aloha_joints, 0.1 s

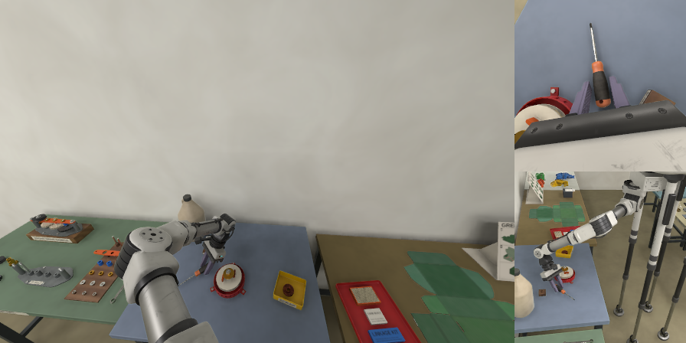R joints -47 92 126 81 -87 -87 -161, 708 222 17, -34 43 -84, 80 61 -1, 34. Torso joints 668. Base. Camera 261 -1 748, 87 -1 -49, -1 -100 0
[-0.823, 1.611, 2.194, 1.409, -1.526, -1.510, -2.813, 0.31, 0.668, 0.000, 0.000, 0.000]

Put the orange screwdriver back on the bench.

[-0.861, 1.660, 2.159, 1.471, -1.549, -1.528, -2.812, 0.67, 0.668, 0.000, 0.000, 0.000]
